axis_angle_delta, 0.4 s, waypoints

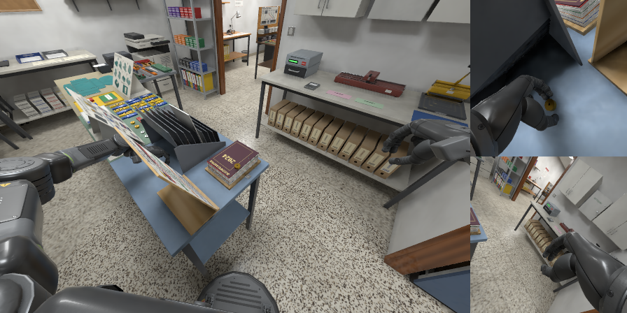R 387 -322 342, 34 -1 -94, 94 -2 34, 14, tips 15 32 124, 23 61 125, 6 62 126, -10 40 66, -22 39 59. L 544 457 4, 0 0 -100, -82 57 0, 41, tips 15 -18 124, 24 -74 125, 6 -75 125, -10 -40 66, -22 -39 60. Base. Head 8 45. Camera 72 12 601, 70 10 -71, 14 -99 0

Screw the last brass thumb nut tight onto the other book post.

right position: 0.0 0.0 0.0; rotation: 0.94 0.35 0.03 0.8; gripper: 1.5; thumb: 0.0 0.0 0.0; index: 0.0 0.0 0.0; middle: 0.0 0.0 -0.1; ring: 0.0 0.0 0.0; little: 0.0 0.0 0.0
left position: -0.1 -0.1 -0.1; rotation: 0.48 0.87 0.13 0.1; gripper: 2.0; thumb: 0.0 -1.2 0.0; index: 0.0 1.1 0.0; middle: 0.0 1.1 0.0; ring: 0.0 0.0 0.0; little: 0.0 0.0 0.0
base: 0.0 0.0 -0.1
